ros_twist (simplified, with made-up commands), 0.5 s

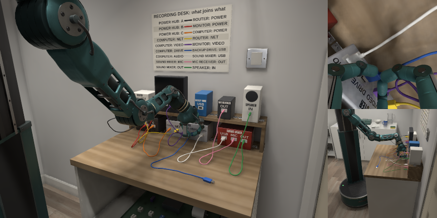R 459 455 39, 15 18 -97, -99 7 -14, 11, tips 0 -18 138, 5 3 131, -15 9 138. Base. Camera 261 -478 430, 8 96 -26, 100 -8 -2

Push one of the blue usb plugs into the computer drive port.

twist: {linear: {x: 0.006, y: 0.007, z: 0.001}, angular: {x: 0.00, y: 0.00, z: 0.00}}
gripper: {position: 0.000}
thumb: {thumb_x: 0.000, thumb_y: 0.000, thumb_z: 0.000}
index: {index_x: 0.000, index_y: 0.000, index_z: 0.000}
middle: {middle_x: 0.000, middle_y: 0.000, middle_z: 0.000}
cmd_vel: {linear: {x: 0.000, y: 0.000}, angular: {z: 0.000}}
